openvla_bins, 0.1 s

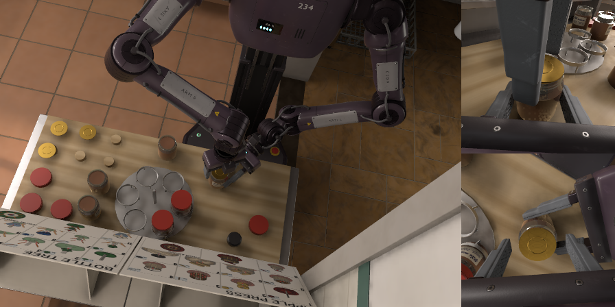R -30 48 1370, -13 42 90, 92 -29 27, 74. L -34 68 1413, -76 65 -4, -64 -73 25, 57. Base. Camera 2227, 13 -42 -90

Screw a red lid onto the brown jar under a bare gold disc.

132 129 121 128 128 127 172 128 128 128 128 128 128 101 128 128 128
